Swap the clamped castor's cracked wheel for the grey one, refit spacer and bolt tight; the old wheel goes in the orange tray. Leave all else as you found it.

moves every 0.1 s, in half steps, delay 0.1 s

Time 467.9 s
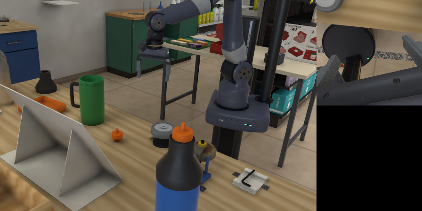C524 R501605559500600500404500528110e573512586

hold
B499496500
B496487500
R498500502 B492475500
B488464500
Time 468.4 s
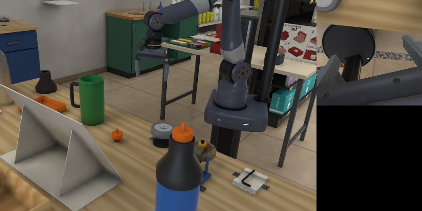C524 R498604560500600500404500528110e571512587

B485454500
B483447500
B482442500
B481440500
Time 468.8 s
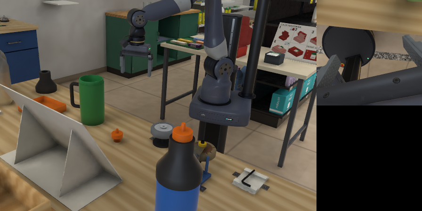C524 R479605573500600500404500528110e555512599

B481440499
B482445499
B484452500
B487462500
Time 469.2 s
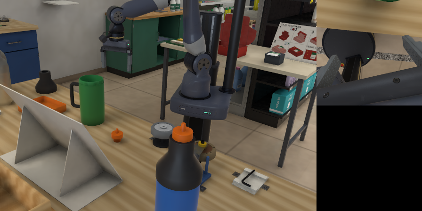C524 R457605588500600500404500528110e533512614

B491472500
B495484500
hold
hold
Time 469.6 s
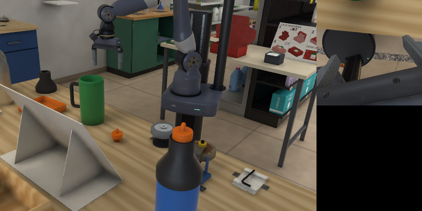C524 R448605594500600500404500528110e522512621

hold
hold
R521504479500510500460
R544508452500520500460
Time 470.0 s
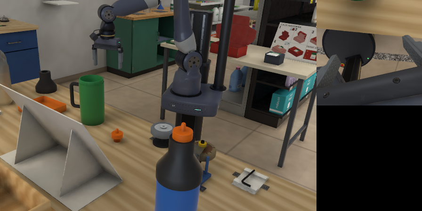C524 R449605594500600500404500529110e522512621

R563510431500530500460
R570514420500536500460
R576516414500538500460
R580516412500538500500
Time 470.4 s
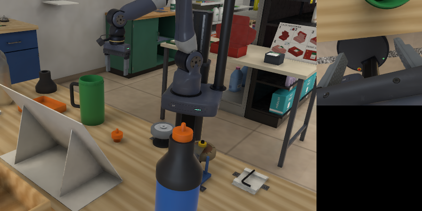C524 R463608578500600501414499551078e526511619

R580514412498538500500
R578514414498538498500
R578514412498540498500
R578516412498540498500
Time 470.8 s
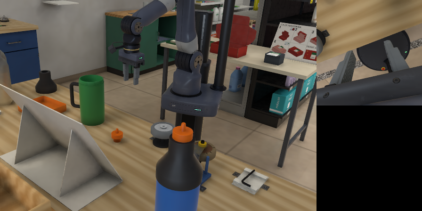C524 R480611559500600501432499573052e530511615

R576516414498538500500
R578514412500538500500
R578514412500538498500
R578516412498540498500
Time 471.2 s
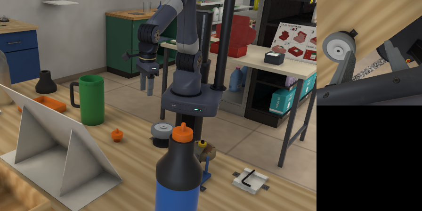C524 R497614540499600501456499590052e531513606

R578516412498540498500
R576514412498538500500
R576516412498536500500
R578516412498534498500
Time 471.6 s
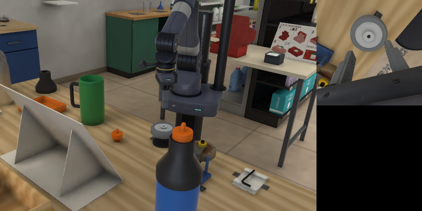C524 R513618520499600501484499599052e533517593

R578518412498530498500
R578520412500528500500
R576522416500524500500
R574522416498520498500
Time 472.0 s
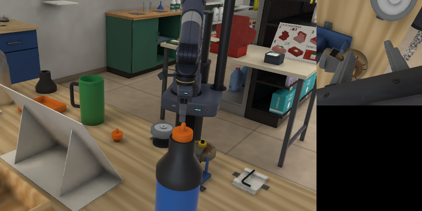C524 R530622501499600501506499600052e538525579

R566520425498518498500
R555516439498514500500
R538510458498510500500
R521504477
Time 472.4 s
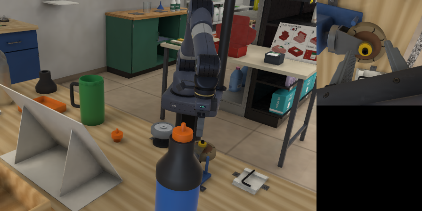C524 R544626486499600501519500598052e544535566

R509502490498502498500
R504500496
hold
R498498502500500500500
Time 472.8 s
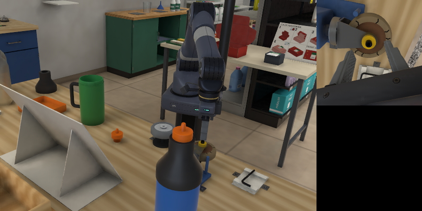C524 R546627483500600500520500598052e545538563

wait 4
R498496504
hold
R498496504
hold
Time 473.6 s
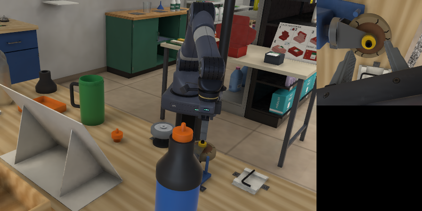C524 R546627483500600500520500598052e545538563

hold
hold
R498516500500500500467
R498534500
R498536500
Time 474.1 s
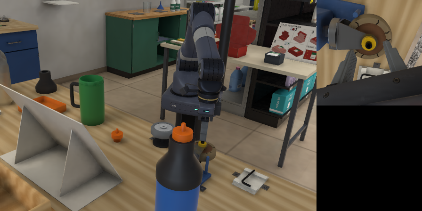C524 R546629483500600500520500598044e545539563

R498524502
R498512502
hold
hold
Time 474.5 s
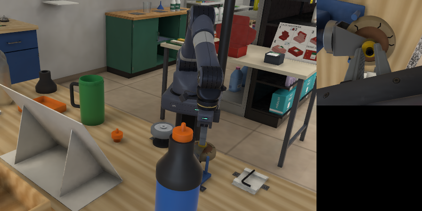C524 R545634483500600500520500598019e545541561

R500498504500500500481
hold
hold
hold
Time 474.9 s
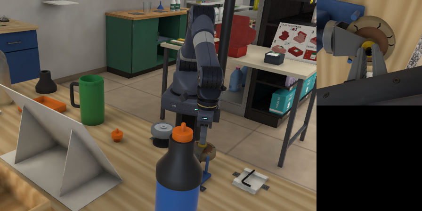C524 R545634483500600500520500598011e545541561

R500498502500494500500
R500498502500458500500
R500498502500418500500
R500498502500400498500
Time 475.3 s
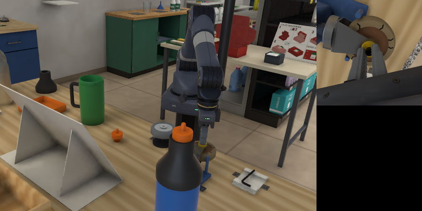C524 R545634483500600500498500600011e545541561

R500498502500396498500
R500498502500396500500
R500498502498396500500
R500498502498396498500
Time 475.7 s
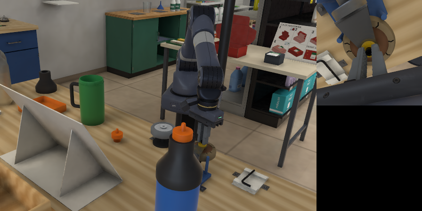C524 R545634483500600500429499570011e545541561

R500498502500396498500
R500498502500398500500
R498498502500398500500
R498498502500396500500
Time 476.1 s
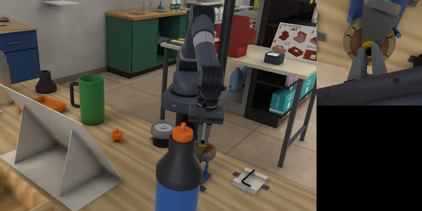C524 R546634483500600500400500499011e545541561

R498498502500394500500
R498498502500396500500
R498498502500396500500
R498498502500396498500
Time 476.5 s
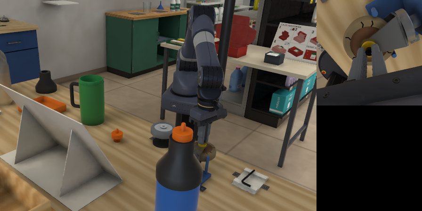C524 R546634483500600500430500429011e545541561

R498498502500396498500
R498500502500396500500
R498500502500396500500
R498500502500396500500
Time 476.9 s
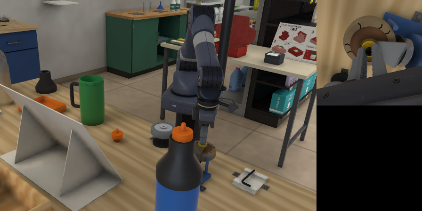C524 R546634483500600501501501400011e545541561

R498500502498396500500
R498500502498398500500
R498500502500396500500
R498500502500396500500
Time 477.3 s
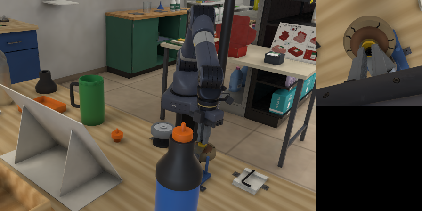C524 R546634483500600500571500430011e545541561

R498500502500404500500
R498500502500438500500
hold
hold
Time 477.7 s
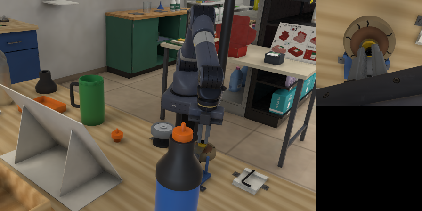C524 R545634483500600500598501479011e545541561

hold
R498500502500546500510
R498500502500594500507
R500500502500610500500
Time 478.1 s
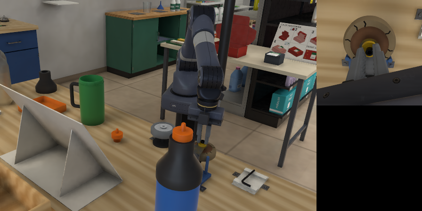C524 R545634483500600501590501457019e545541561

R500498502500610500500
R500496502500612500500
R498496502500610500500
R498498502500612500500
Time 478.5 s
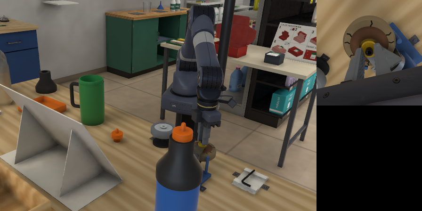C524 R545634483500600501528500404018e545541561

R500498502500610500500
R500498502500610502500
R500498502500610502500
R498498502500612500500
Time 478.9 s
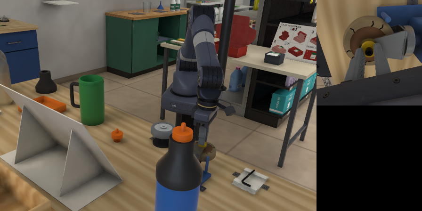C524 R545634483500600500448500414018e545541561

R498498502500612500500
R498498502500612500500
R500498504500610500500
R500498504500610500500
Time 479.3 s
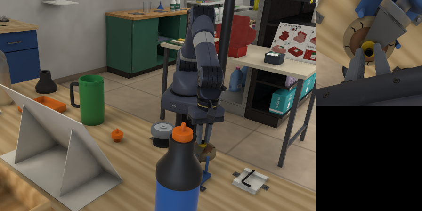C524 R545634483500600500402500481018e545541561

R500498502500610500500
R498498502500610500500
R498498502500610500500
R498498502500610500500
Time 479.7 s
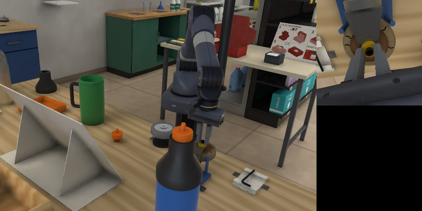C524 R545634483500600501420500559018e545541561

R500498502500612500500
R500498502500610500500
R500498502500612500500
R498498502500610500500
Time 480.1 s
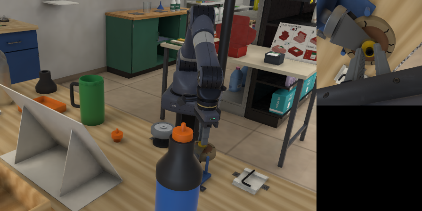C524 R546634483500600501491499600018e545541561

R498498502500610502500
R498498502500610502500
R500498502498610500500
R500498504498612500500
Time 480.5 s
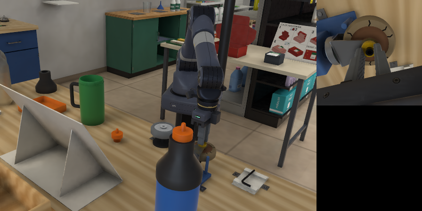C524 R545634483500600501567500574018e545541560

R498498504500604500500
R498498502500564500500
R498498502500522500500
R500498502
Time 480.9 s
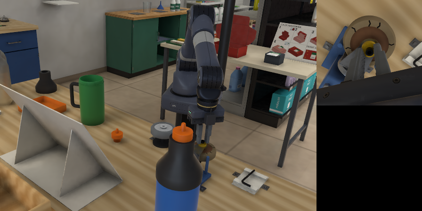C524 R545634483500600500597500523018e545541561

hold
hold
hold
R498498502500454500482
R498498502500408500500
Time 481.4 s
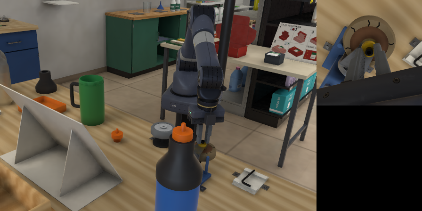C524 R546634483500600500597500523018e545541561

R498498502500390500500
R498498502500388500500
R498498502500390500500
R498498502500390498500
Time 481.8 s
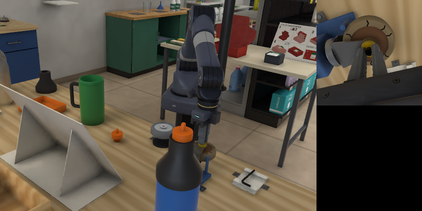C524 R546634483500600500555500583012e545541561

R498498502500392498500
R498498502500388500500
R498498502498388500500
R498498502498390500500
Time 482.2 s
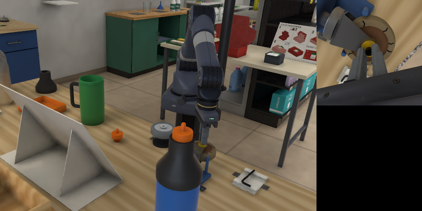C524 R546634483500600500475500597012e545541561

R498498502500390500500
R498498502500390500500
R498498502500388500500
R498498502500388500500
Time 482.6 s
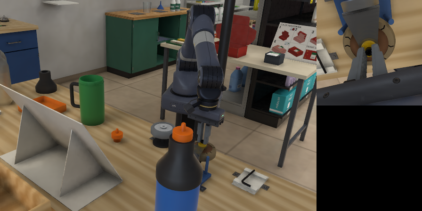C524 R546634483500600500412500547012e545541561

R498500502500388500500
R498500502500388500500
R498500502500390500500
R500500502500392498500
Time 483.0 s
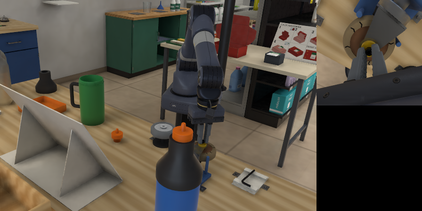C524 R545634483500600500406500465012e545541561

R500500502500390498500
R500500502500388500500
R500500502500388500500
R500500502500390500500
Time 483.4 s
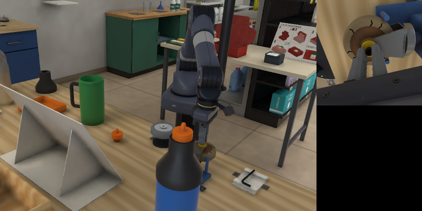C524 R545634483500600500462500408012e545541561

R500500502500388500500
R500500502500388498500
R500500502500390498500
R500500502500388500500
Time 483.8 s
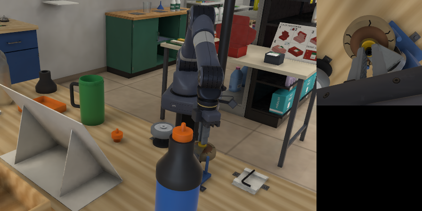C524 R545634483500600500543501410012e545541561

R500500502498388500500
R500500502500398498500
R500500502500436498500
hold
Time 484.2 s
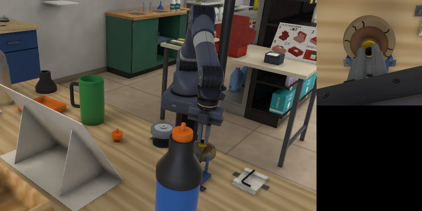C524 R545634483500600500595500470012e545541561

hold
hold
R498500502500546500510
R498500502500594500506
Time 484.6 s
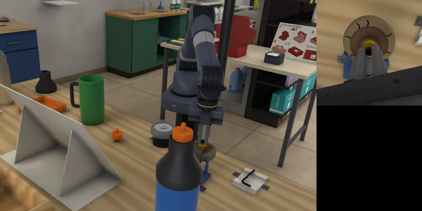C524 R545634483500600501598500479011e545541561

R500500502500612500500
R500498502500610500500
R498498502500610500500
R498498502500610500500
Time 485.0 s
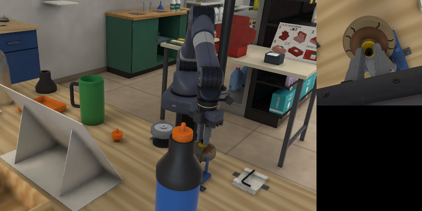C524 R546634483500600501556500417017e545541560

R500498504500610502500
R500498504500610502500
R498496502500610500500
R498496502500610500500
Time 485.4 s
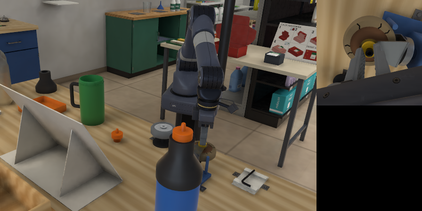C524 R546634483500600500476500403017e545541561

R500498502500610500500
R500498502500610500500
R498498502500610500500
R498498502500610500500
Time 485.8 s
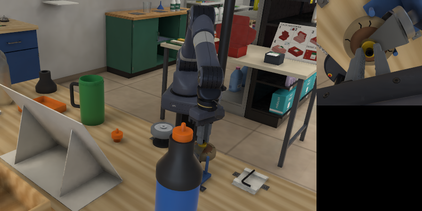C524 R546634483500600500412500452017e545541561

R498498502500612500500
R500498502500612500500
R500498502500610500500
R500500502500610500500
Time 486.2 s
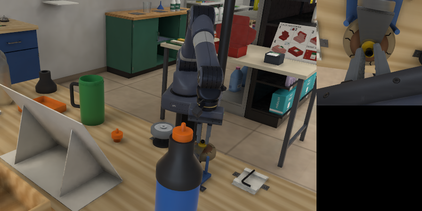C524 R545634483500600500405500532017e545541561

R498498504500610500500
R498498504500610500500
R498498502500610500500
R500498502500612500500
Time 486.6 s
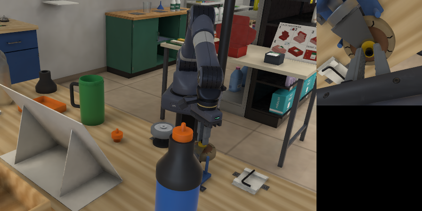C524 R545634483500600500460500592017e545541561

R500498502500612500500
R500498502500612500500
R498498502500610502500
R498498502500610502500
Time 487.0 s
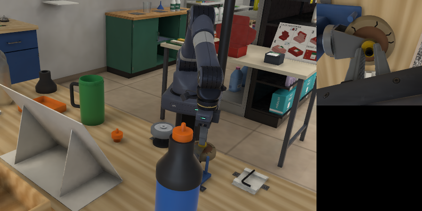C524 R546634483500600500542500591017e545541561

R500498502500610500500
R500498502500604500500
R498498502500564500500
R498498502500524500500
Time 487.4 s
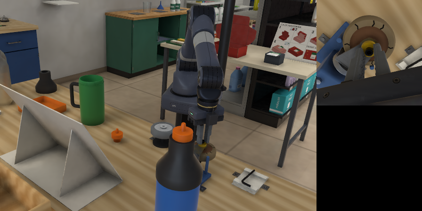C524 R546634483500600501594500533017e545541561

hold
hold
R500498504498452500482
R500498504498406500500
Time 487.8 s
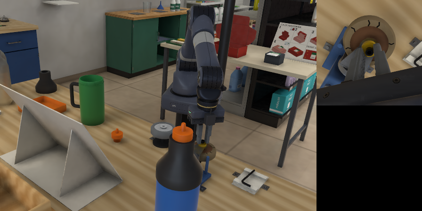C524 R545634483500600501597500522017e545541560

R498498502500392500500
R498498502500390500500
R498498502500388500500
R498498502500390500500
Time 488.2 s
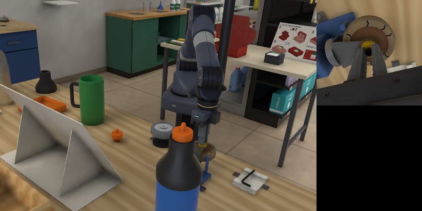C524 R546634483500600500555500583012e545541561

R498498502500388500500
R498498502500390498500
R498498502500390498500
R498498502500388500500
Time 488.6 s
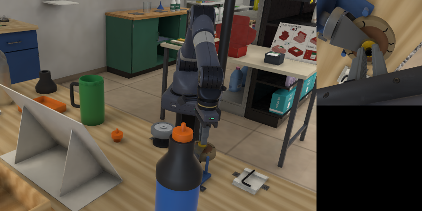C524 R546634483500600500476500597012e545541561

R498498502498388500500
R498498502498392500500
R498498502500390500500
R498498502500390500500
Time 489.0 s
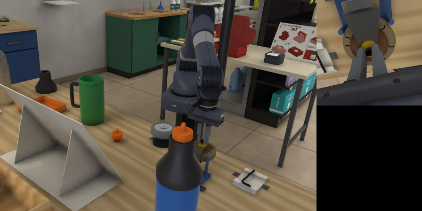C524 R546634483500600500412500547012e545540561

R498498502500390500500
R498498502500388500500
R498498502500390500500
R500498502500390500500
